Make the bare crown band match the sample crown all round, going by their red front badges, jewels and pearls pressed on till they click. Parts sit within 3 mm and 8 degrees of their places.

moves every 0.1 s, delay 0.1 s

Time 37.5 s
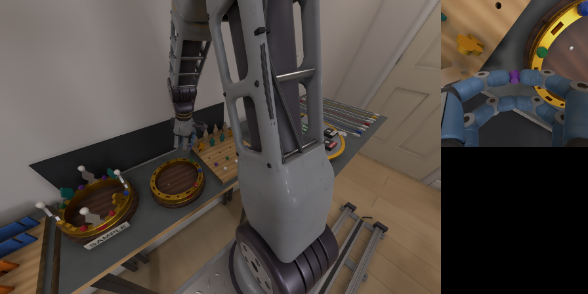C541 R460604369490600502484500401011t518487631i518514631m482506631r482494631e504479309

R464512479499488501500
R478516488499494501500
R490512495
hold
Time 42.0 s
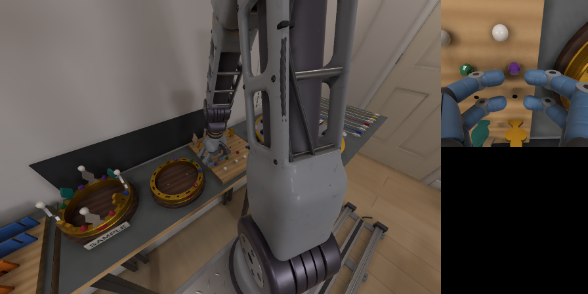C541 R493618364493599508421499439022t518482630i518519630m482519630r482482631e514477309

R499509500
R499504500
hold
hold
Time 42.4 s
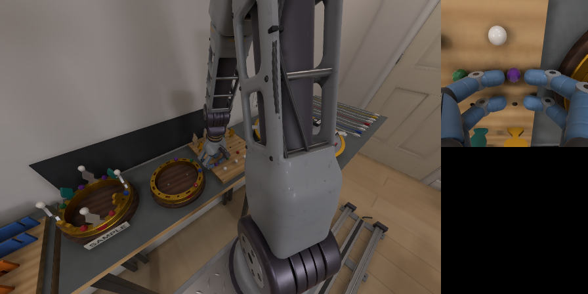C541 R492621364493599508421500439022t518482630i518519630m482519630r482482631e512479313

hold
R500501500t500503500i500497500m500497500r500504500
Rt500505500i500495500m500495500r500505500
Rr500505500
R501500501t500504500i500495500m500495500r500505500
Rt500498500i500495500m500495500r500505500
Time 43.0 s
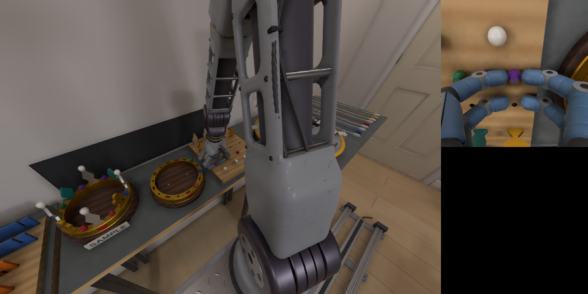C541 R492621364493599508421500439014t518485631i518515630m482515630r482486631e512479313

R500500500i500501500m500495500r500505500
Ri500501500m500495500r500505500
Rm500495500r500505500
Rm500495500r500505500
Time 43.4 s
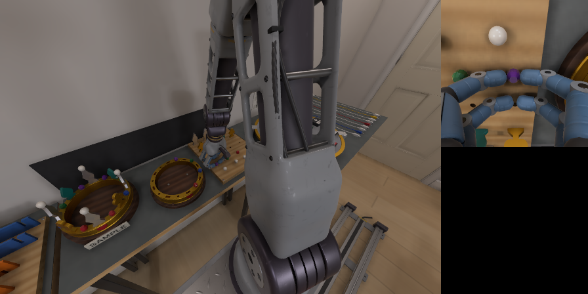C541 R493621364493599508421500439015t518484631i518515631m482509630r482491631e512479313

Rt500503499i500497499m500499499r500502498
Rt500506498i500493497m500495497r500506496
Rt500504500i500497500m500497500r500502499
Rt500502500i500498499m500498499r500503499
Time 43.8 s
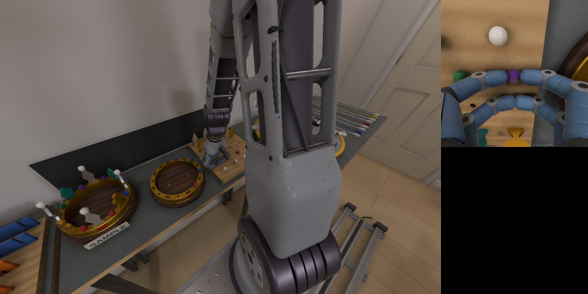C541 R493621364493599508421500439013t518485630i518514630m482507630r482494630e512479313

Rt500504498i500494497m500494497r500506497
Rt500506496i500490494m500490493r500510493
Rt500507496r500511493
R500499500i500489495m500489494r500511494
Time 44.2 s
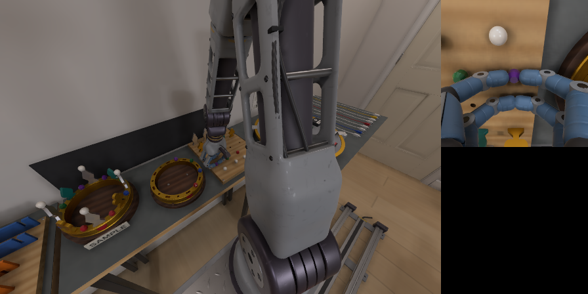C541 R493621364493599508421500439011t518487630i518513630m482506630r482495630e512479313

R500497500t500507497
R500494500r500511494
R500491500i500489494
R497484500500501500500
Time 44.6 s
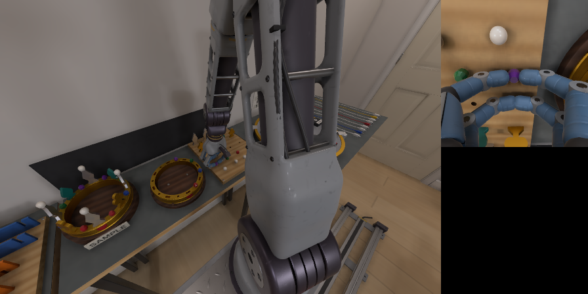C541 R493620364493599508421500439011t518487630i518513631m482506630r482495630e513478312

R491476499500503500500
R478473497500509500500
R462476495500520500500
R452483494500527500500
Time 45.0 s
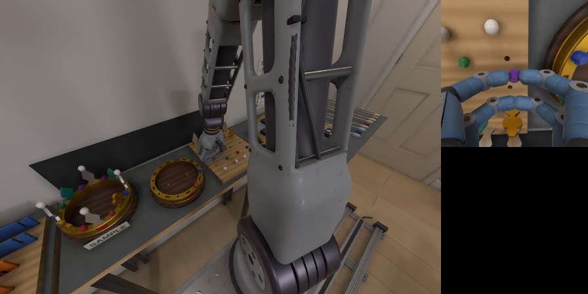C541 R488611363494599509417500444011t518487630i518513631m482506630r482495631e513475304

R449491493500530500500
R448496492499531501500
R448498492499531501500
R448500493500530501500
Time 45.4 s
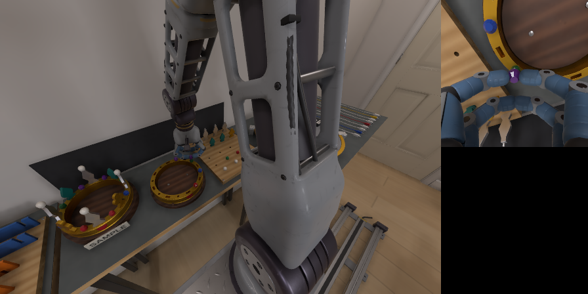C541 R467606360499599511401501484011t518487630i518513631m482506630r482495631e505476301

R448503493500530501500
R456507494500526501500
R469512496500517501500
R482511497500509501500
